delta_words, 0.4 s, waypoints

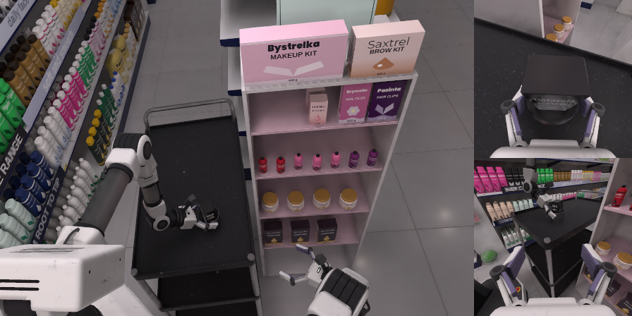R 53 1143 523, -81 18 55, 56 0 83, 96. L -224 1215 745, 73 59 35, 44 0 -90, 79. Camera 2107, -8 76 64, 99 10 0

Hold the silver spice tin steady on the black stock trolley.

R right 0 L right 0 open 17
